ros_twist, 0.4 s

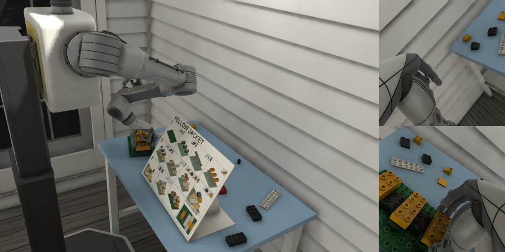R 362 97 797, 1 -1 -100, 97 -24 1, 58, tips 12 11 134, 26 86 135, 6 84 135, -11 46 60. L 474 471 901, 0 0 -100, -94 33 0, 49, tips 11 -6 134, 16 -95 135, 7 -47 80, -11 -44 71. Base. Camera -170 -1097 1572, 49 74 -46, 85 -52 6

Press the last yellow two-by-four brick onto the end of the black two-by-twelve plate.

right_twist: {linear: {x: -0.001, y: 0.000, z: -0.022}, angular: {x: 0.00, y: 0.00, z: 0.00}}
right_gripper: {position: 0.043}
right_thumb: {thumb_x: 0.010, thumb_y: 0.002, thumb_z: 0.000}
right_index: {index_x: 0.000, index_y: 0.000, index_z: 0.000}
right_middle: {middle_x: 0.000, middle_y: 0.000, middle_z: 0.000}
right_ring: {ring_x: 0.000, ring_y: 0.000, ring_z: 0.000}
left_twist: {linear: {x: -0.001, y: -0.001, z: 0.001}, angular: {x: 0.00, y: 0.00, z: 0.00}}
left_gripper: {position: 0.050}
left_thumb: {thumb_x: 0.000, thumb_y: 0.000, thumb_z: 0.000}
left_index: {index_x: 0.000, index_y: 0.000, index_z: 0.000}
left_middle: {middle_x: 0.000, middle_y: 0.000, middle_z: 0.000}
left_ring: {ring_x: 0.000, ring_y: 0.000, ring_z: 0.000}
cmd_vel: {linear: {x: 0.000, y: 0.000}, angular: {z: 0.000}}
